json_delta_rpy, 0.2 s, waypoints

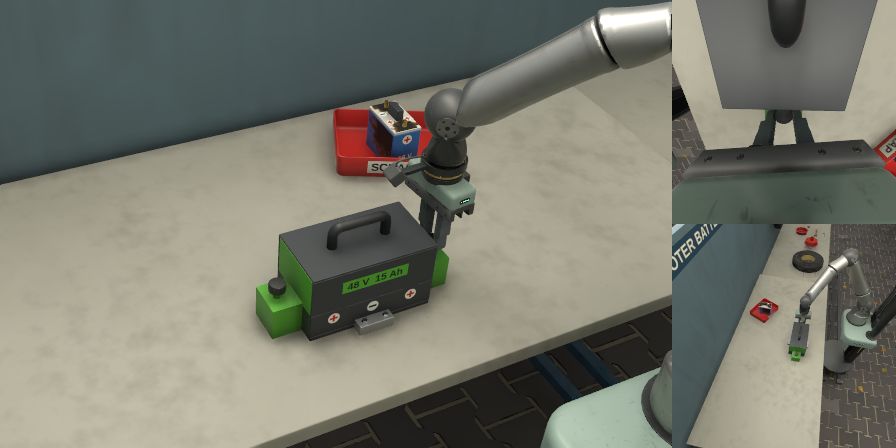R 473 177 922, 0 0 -100, 99 12 0, 24. Camera -519 916 1918, 68 -39 -63, -45 -89 6

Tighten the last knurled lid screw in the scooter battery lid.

{"arm": {"position": {"x": -0.3, "y": 1.0, "z": 0.0}, "rotation": {"roll": 0.0, "pitch": 0.0, "yaw": -18.5}, "grip": 0.00}}
